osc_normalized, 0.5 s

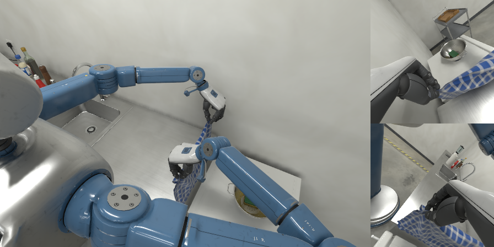R 425 -228 322, 1 0 -100, 0 100 0, 0, tips 26 57 177, 36 77 179, 8 66 176, -15 60 80, -31 60 72. L 806 -226 331, 0 -1 -100, -1 100 -1, 0, tips 22 -51 178, 36 -69 178, 12 -71 179, -14 -61 79, -31 -59 72. Camera -10 -437 1149, 63 29 -72, 45 -89 3

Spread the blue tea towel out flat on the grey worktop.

[-0.002, 0.457, -0.054, 0.000, 0.000, 0.001, 1.00, 0.000, 0.000, 0.000, 0.000, 0.000, 0.000, 0.000, 0.000, 0.000, 0.000, 0.000, 0.000, 0.000, 0.000, 0.000, -0.001, 0.485, -0.057, 0.000, 0.000, 0.001, 1.00, 0.000, 0.000, 0.000, 0.000, 0.000, 0.000, 0.000, 0.000, 0.000, 0.000, 0.000, 0.000, 0.000, 0.000, 0.000]
